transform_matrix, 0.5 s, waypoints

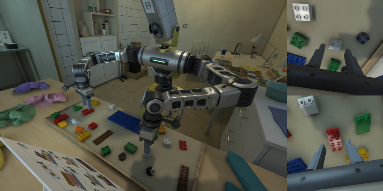R 420 -285 60, 0 0 -100, -16 -99 0, 46. L 470 156 60, 0 0 -100, 99 14 0, 46. Base. Camera 802 303 493, -76 -43 -49, -51 86 5
right matrix: 0.987 -0.160 -0.002 0.420 -0.160 -0.987 0.004 -0.285 -0.003 -0.004 -1.000 0.060; gripper: 0.046
left matrix: -0.143 0.990 -0.002 0.470 0.990 0.143 -0.001 0.156 0.000 -0.002 -1.000 0.060; gripper: 0.046
base: 0.000 0.000 0.000

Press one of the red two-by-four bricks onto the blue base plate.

right matrix: 0.987 -0.160 -0.002 0.421 -0.160 -0.987 0.004 -0.285 -0.003 -0.004 -1.000 0.027
left matrix: -0.140 0.990 -0.002 0.470 0.990 0.140 0.000 0.156 0.000 -0.002 -1.000 0.060
